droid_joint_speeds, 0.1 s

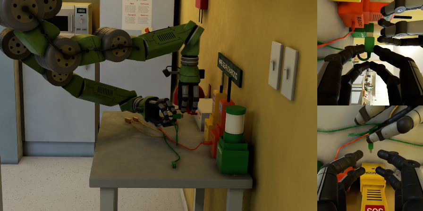R joints -32 42 42 16 43 -124 -18, 580 121 129, 0 0 -100, -7 100 0, 25, tips 19 -20 146, 18 21 147, -18 18 147, -18 -18 146. L joints 23 -34 75 30 123 -96 100, 519 115 100, 55 -83 1, 1 2 100, 10, tips 18 11 145, 18 -15 146, -18 -5 146, -18 3 146. Torso joints 737. Base. Camera 353 -1448 552, 8 96 -26, 100 -7 3

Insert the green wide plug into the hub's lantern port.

[0.00, 0.00, 0.01, 0.00, 0.01, -0.01, 0.00, 0.81, 0.000, 0.000, 0.000, 0.000, 0.000, 0.000, 0.000, 0.000, 0.000, 0.000, 0.000, 0.000, 0.00, 0.00, 0.00, 0.00, 0.00, 0.00, 0.00, 1.00, 0.000, 0.000, 0.000, 0.000, 0.000, 0.000, 0.000, 0.000, 0.000, 0.000, 0.000, 0.000, 0.000, 0.000, 0.000, 0.00]
